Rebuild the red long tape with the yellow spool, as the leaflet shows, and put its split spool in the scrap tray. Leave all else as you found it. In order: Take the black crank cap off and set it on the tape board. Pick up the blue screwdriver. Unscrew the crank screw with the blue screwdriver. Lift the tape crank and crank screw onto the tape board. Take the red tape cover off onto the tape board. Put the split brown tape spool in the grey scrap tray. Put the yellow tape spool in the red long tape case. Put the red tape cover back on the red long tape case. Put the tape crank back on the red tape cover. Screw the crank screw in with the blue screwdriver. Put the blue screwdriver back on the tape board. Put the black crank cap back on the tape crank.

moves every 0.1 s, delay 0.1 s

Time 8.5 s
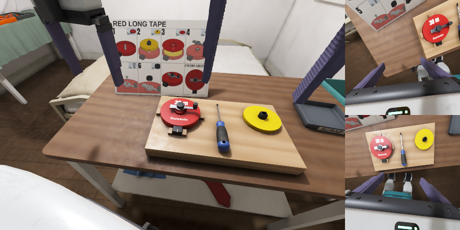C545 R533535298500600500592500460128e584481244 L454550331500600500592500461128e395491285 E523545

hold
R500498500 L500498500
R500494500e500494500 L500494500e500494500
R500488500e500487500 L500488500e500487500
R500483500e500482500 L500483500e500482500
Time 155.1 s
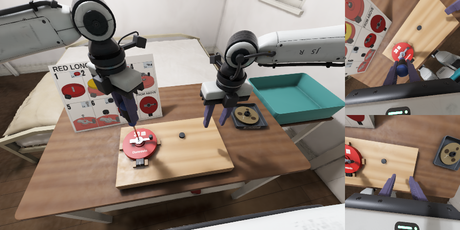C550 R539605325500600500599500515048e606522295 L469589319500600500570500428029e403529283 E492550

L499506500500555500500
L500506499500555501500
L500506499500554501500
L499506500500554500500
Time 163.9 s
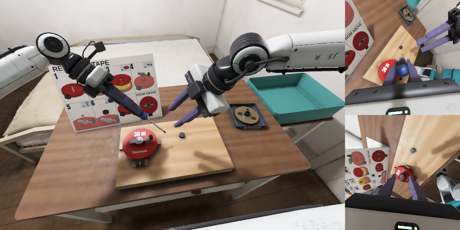C550 R502591322447584514527532409048e609522293 L474594328567573487556438446031e391552272 E492550

R485494500497516507500 L501502501500501498500
R485494500497517507500
R485493500496517508500
R485493500496516508500
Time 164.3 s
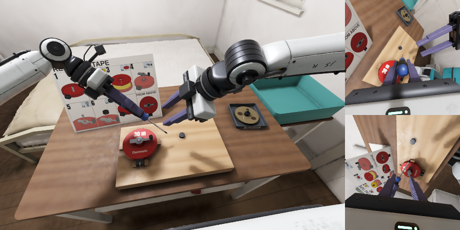C550 R495589322443578524500529404048e606521295 L474595329569571487555437445031e391553272 E492550

R486494501497516507500
R486495501497516507500
R486497501497515507500e487502508
R485500502497513506500e484504510
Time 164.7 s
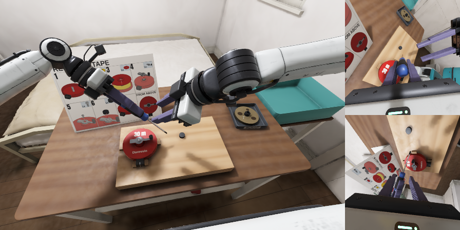C550 R488586322441574534474523406048e601522299 L474595329568572487555437445031e391553272 E492550

R484506506498510504500 L500500500
R483513509499506503500
R483518510500503502500
R484520511
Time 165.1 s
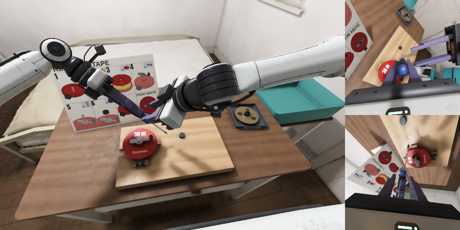C550 R481592326442572539463520409048e593528304 L474595329568572487555437445031e391553272 E492550

R486517509
R490513507
R494508504
R497504502
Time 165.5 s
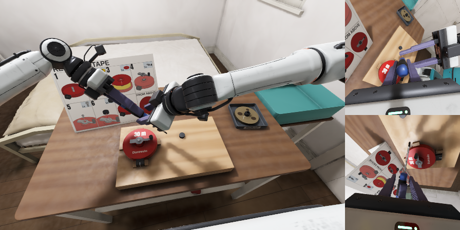C550 R476598329442571539463520409048e588532306 L474595329568572487555437445031e391553272 E492550

hold
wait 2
R500500500500500500460
R500500500500500500460
R500500500500500500460
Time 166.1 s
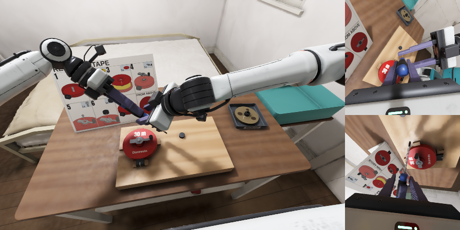C550 R475598329442571539463519409030e588533306 L474595329569572487555437445031e391553272 E492550

R500500500500500500460
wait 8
L500500498500501500515
hold
hold
hold
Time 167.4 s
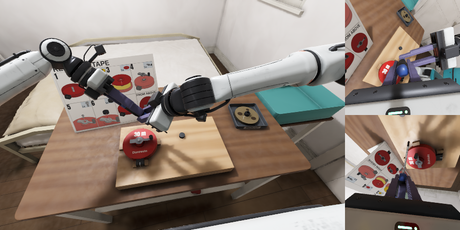C550 R476598329442571539463520409027e588533306 L474595329569571487555437445037e391553272 E492550

hold
hold
L498499501
L496496501
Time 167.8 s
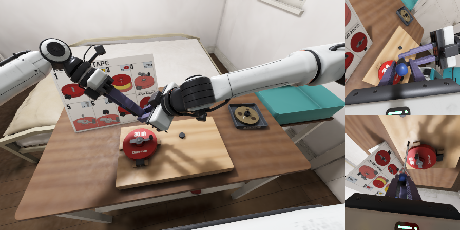C550 R476598329442571539463520409027e588533306 L474595328569571486555437445046e391553272 E492550

L491490502
L484483503
R500499499500499499500 L478477504
R501499499500497499500e500492499 L473474504e493485496
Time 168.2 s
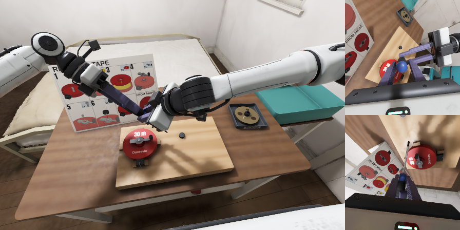C550 R476598329442572539464520409027e588532306 L467588330569571487555437444046e390550271 E492550

R503500498499493498500 L469476501e491485494
R505501495499489495500 L467481497e490489492
R505500494499486494500 L463487493
R506500494499484494500 L458493488
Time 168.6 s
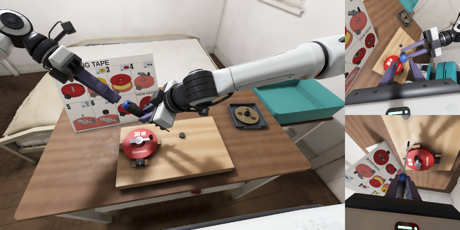C550 R477598327441576529480521404027e589525305 L452579329569571487555437444046e385544267 E492550

R507500493499483494500 L455498485
R508500493499483493500 L455500484
R508500494499483493500 L458500484
R508500493499483493500 L463500486e489494483
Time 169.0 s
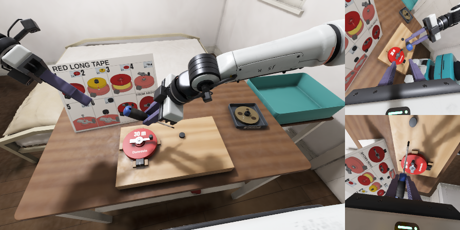C550 R481598325444582512507520402027e590521304 L432578322569571487555437444046e378544257 E492550

R508500492499483493500 L471501489e492495487
R508500492499482493500 L482500493
R509500493499482493500 L491500497
R509501494500483494500
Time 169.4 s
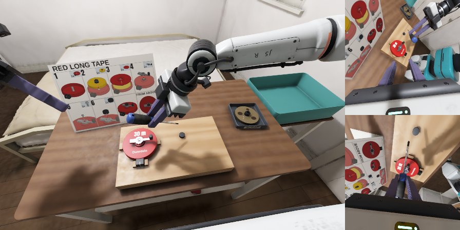C550 R484598322451587499532516407027e588523305 L423578319569571487554437445046e375543254 E492550

R509503494501483494500 L499500499
R509504495502483494500
R509504495503483494500 L500500500
R509505495504483494500
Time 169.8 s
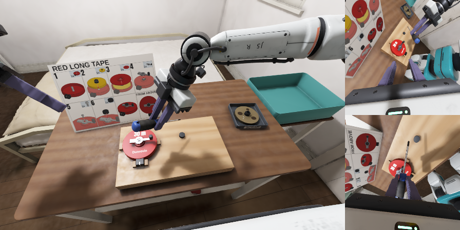C550 R489599319462592488559514421027e585525306 L423578318569571487555437445046e375543253 E492550

R509506496504483494500
R509506496504483494500e491496502
R509506496504483494500e491496502
R510506496504483494500e491498502
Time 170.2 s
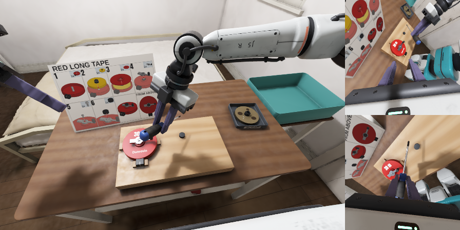C550 R492602317473595485577513438027e581524307 L423578318569571487555437445046e375543254 E492550

R509506496504483495500e491499502
R509505497504483495500e493497501
R510506497504483494500
R509507496504483494500
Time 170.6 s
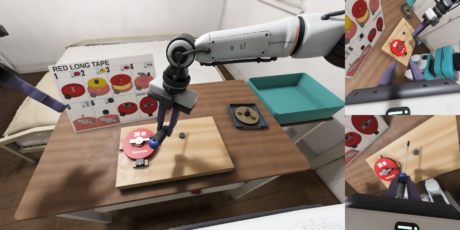C550 R497605315486598486593508464027e578523308 L423578318569572486555437445046e375543254 E492550

R508510497505483496500
R509514498506483497500
R508516497506483497500
R508517497506483497500
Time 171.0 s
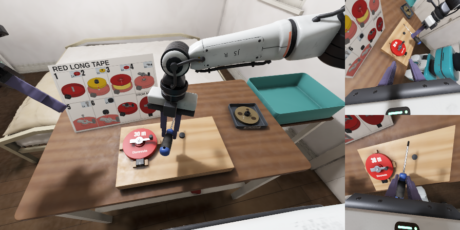C550 R500610314494599491599505487027e576524308 L423578318569572486555437445046e375543254 E492550

R508519498505484497500
R506521498505486498500
R504523499504490499500
R503525499502494499500
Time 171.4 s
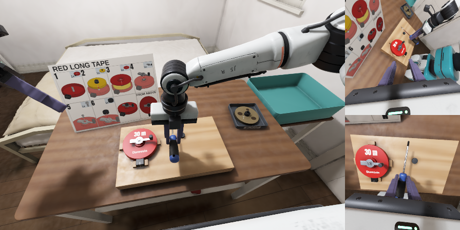C550 R503619313499600498599501511027e574527309 L423578318569572486555437445046e375543254 E492550

R502525499501497500500
R500522500e497508501
R500517500
R500510501
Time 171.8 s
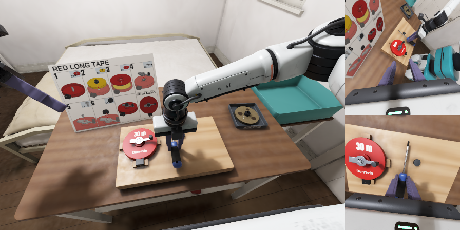C550 R504629313500600500599501515027e572531310 L423578318569572486555437445046e375543254 E492550

R500506501
R500504500
hold
hold
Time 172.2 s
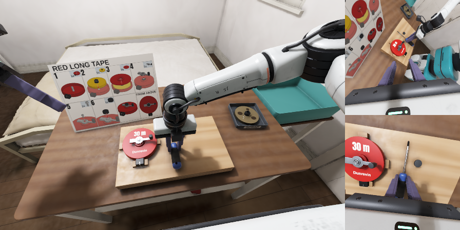C550 R504631313500600500599500515027e572532310 L423578319569572487555437444046e375543254 E492550

hold
R500500500
hold
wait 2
R500500500500500500519
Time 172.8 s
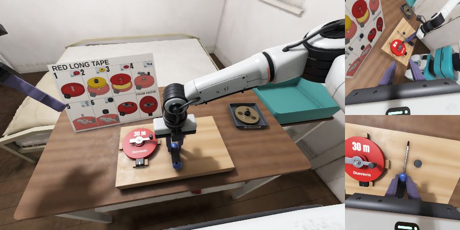C550 R504631313499600500599501515027e572532310 L423578318569571486555437445046e375543254 E492550

hold
hold
hold
hold
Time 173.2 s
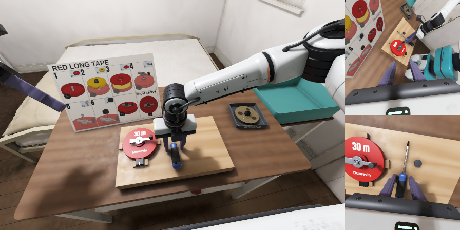C550 R504631313499600500599501515046e572532310 L423578318569571487555437445046e375543254 E492550

R500498500
R500496500
R501487501
R502477502
R505474510
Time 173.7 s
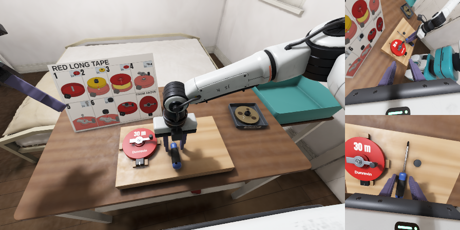C550 R504625314499600500599501515046e574529309 L423578318569571486555437445046e375543254 E492550

R509478518500499499500
R514488525
R516498530
R514505526
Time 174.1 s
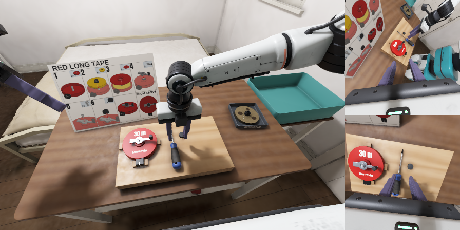C550 R509619322500600500599500516046e579527308 L423578318569571487555437445046e375543254 E492550

R510509518
R505509509
R501507504
R500504501
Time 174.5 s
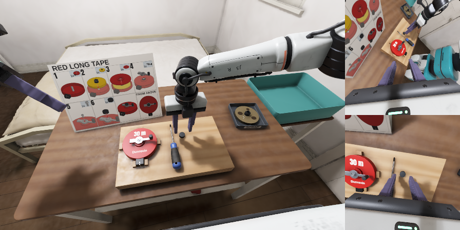C550 R512622329500600500599500516046e580529308 L423578318569572487555437445046e375543254 E492550

hold
hold
R500504499500500500494
R500508500
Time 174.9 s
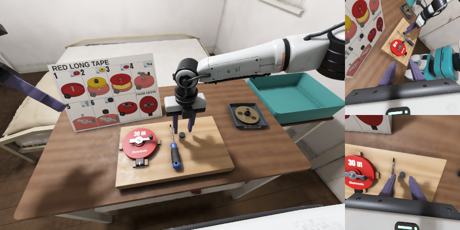C550 R512623329500600500599500516046e580530309 L423578318569572487555437445046e375543254 E492550

R500514500
R500517500
R500515500
R500512500
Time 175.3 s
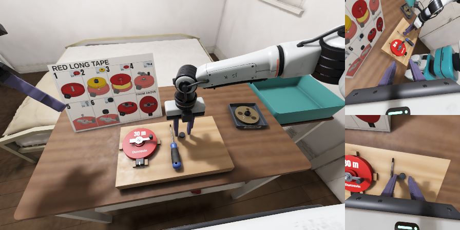C550 R513629329500600500599500516040e579533309 L423578318569572487555437445046e375543254 E492550

R499507500
R499503500
R500501500
hold
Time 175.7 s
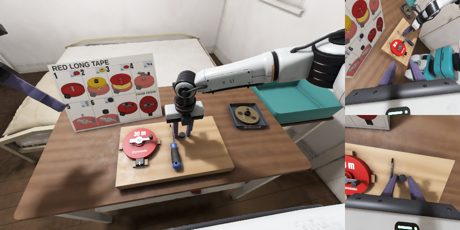C550 R512632329500600500599500516040e578534309 L423578318569572487555437445046e375543254 E492550

hold
R500500500500500500460
hold
hold
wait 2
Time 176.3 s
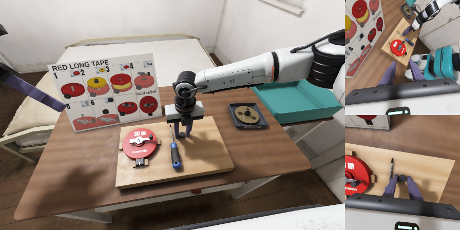C550 R512632329500600500599500516024e578534309 L423578318569571486555437445046e375543254 E492550

hold
hold
R500497500e499494500
R500492500
R500485500
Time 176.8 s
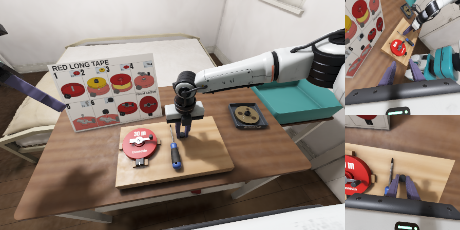C550 R512631329500600500599500516024e578533309 L423578318569571486555437445046e375543254 E492550

R500479500
R500474500
R498472500
R490476497
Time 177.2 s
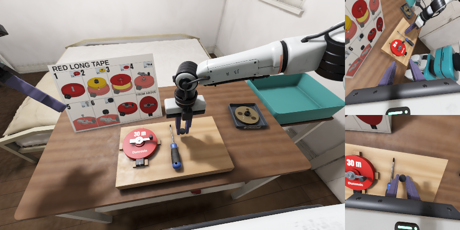C550 R512620329500600500599500516024e580527308 L423578318569571486555437445046e375543254 E492550

R481481495
R469488492
R458493490
R452496488
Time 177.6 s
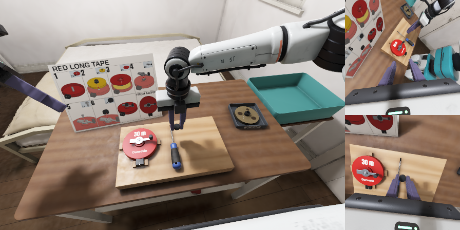C550 R499614326501600500599500516024e569525310 L423578318569572486555437445046e375543254 E492550

R451497488e456500500
R452498488e456499497
R454499489
R462504491
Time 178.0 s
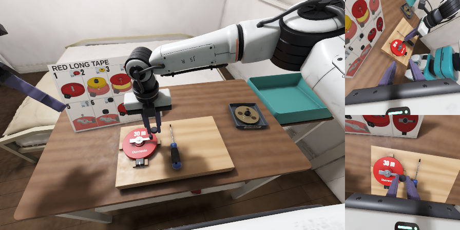C550 R477612321501600500599499516024e548526309 L423577318569572486555437445046e375543254 E492550

R472509493
R485513496
R494515499
R499513500
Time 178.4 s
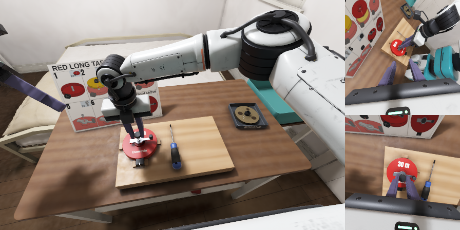C550 R469618318501600500599500516024e541530307 L423578318569572487555437445046e375543254 E492550

R500508500
hold
hold
hold
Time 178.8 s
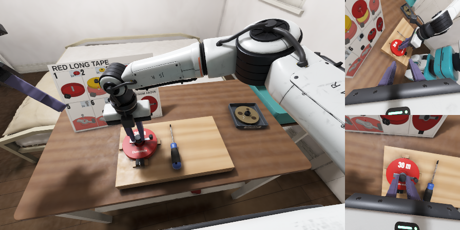C550 R469620318500600500599500516024e540531307 L423578318569571486555437445046e375543254 E492550

hold
R501500500
R501501500
R500503500
R500504500
R500504500
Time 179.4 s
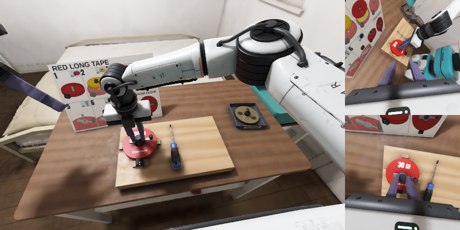C550 R470621318500600500599500516024e540532307 L423578318569571486555437445046e375543254 E492550

R500504500
R500503499
R500503500
R500504500
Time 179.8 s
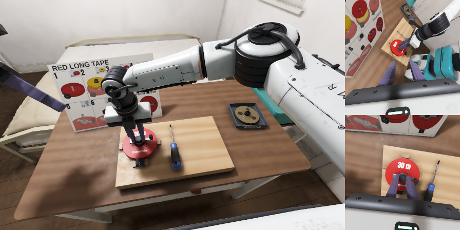C550 R469622318500600500599500516024e540532307 L423578318569572487555437445046e375543254 E492550

R500506500
R500507500
R500507500
hold
hold
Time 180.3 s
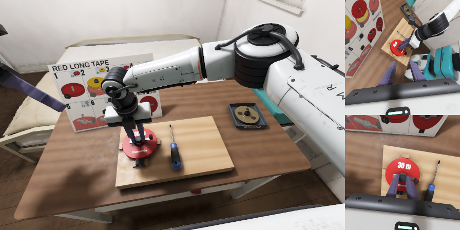C550 R469622319500600500599500516024e540533308 L423578319569572487555437444046e375543254 E492550

R500501501
hold
hold
R500501500
R500500500
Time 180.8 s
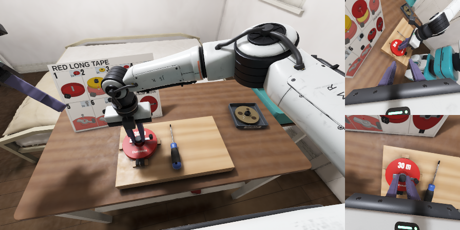C550 R469622319500600500599500516024e540533307 L423577318569572487555437445046e375543254 E492550

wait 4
R500500500500500500518
hold
hold
hold
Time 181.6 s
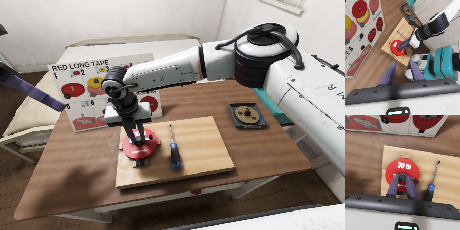C550 R469622318500600500599500516042e540532307 L423578318569572487555437445046e375543254 E492550

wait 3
R500500499
R501493499
R501481500
R504473500
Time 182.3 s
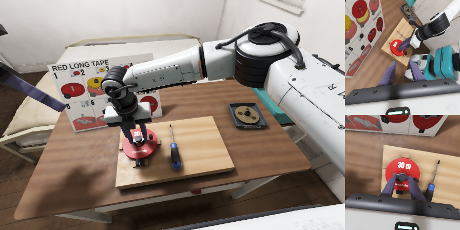C550 R470620318500600500599500516042e541530307 L423578318569571486555437445046e375543254 E492550

R511472500
R521475501
R534480502
R542485502
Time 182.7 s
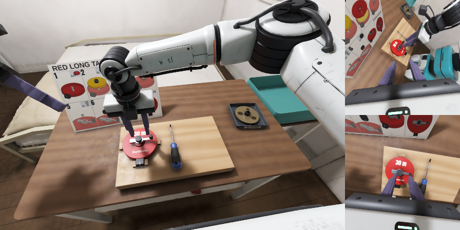C550 R477608318500600500599500516042e552523309 L423578318569571487554437445046e375543254 E492550

R547488502
R549488503
R550488503e547489494
R550488502e547489490
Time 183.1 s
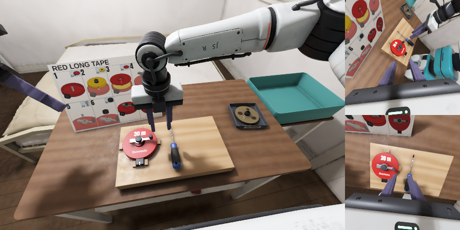C550 R498602320499600500599500516042e573518308 L423578318569571486554437445046e375543254 E492550

R550489502e545494488
R548490502e543497486
R543491503e538497485
R533493502
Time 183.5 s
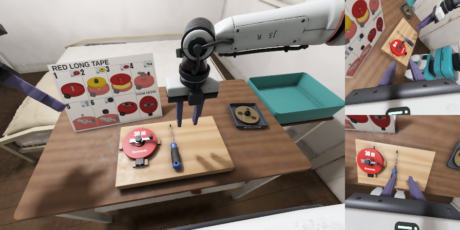C550 R519597321499600500599501516042e593516301 L423577318569571486554437445046e375543254 E492550

R521495501
R511498500
hold
hold
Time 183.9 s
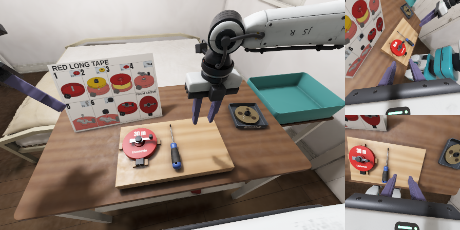C550 R527595321500600500599500516042e598516299 L423577318569571487555437445046e375543254 E492550

hold
hold
hold
hold
